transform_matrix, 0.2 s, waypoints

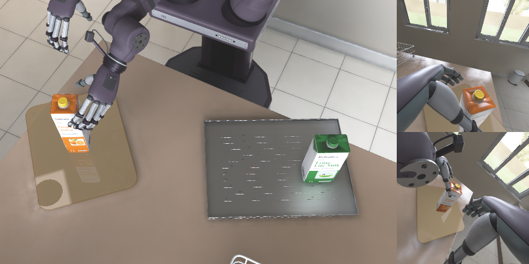R 624 -189 282, 0 0 -100, 100 0 0, 114, tips 15 -24 137, 21 109 141, 4 109 141, -13 110 136, -28 111 118. L 812 -81 235, 31 -61 -73, -89 -45 -1, 114, tips 16 25 137, 21 -109 141, 4 -109 141, -13 -108 136, -28 -111 118. Camera 1344 527 1316, -47 -21 -86, -43 90 1
right matrix: 0.000 1.000 -0.003 0.624 1.000 0.000 0.001 -0.189 0.001 -0.003 -1.000 0.282; gripper: 0.114; thumb: 0.015 -0.024 0.137; index: 0.021 0.109 0.141; middle: 0.004 0.109 0.141; ring: -0.013 0.110 0.136; little: -0.028 0.111 0.118
left matrix: 0.324 -0.894 0.310 0.812 -0.654 -0.448 -0.610 -0.081 0.684 -0.005 -0.729 0.235; gripper: 0.114; thumb: 0.016 0.025 0.137; index: 0.021 -0.109 0.141; middle: 0.004 -0.109 0.141; ring: -0.013 -0.108 0.136; little: -0.028 -0.111 0.118

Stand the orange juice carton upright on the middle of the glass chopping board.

right matrix: 0.000 1.000 -0.001 0.624 1.000 0.000 0.000 -0.189 0.000 -0.001 -1.000 0.282
left matrix: 0.325 -0.894 0.307 0.794 -0.654 -0.447 -0.610 -0.044 0.683 -0.003 -0.730 0.279; ring: -0.013 -0.110 0.136
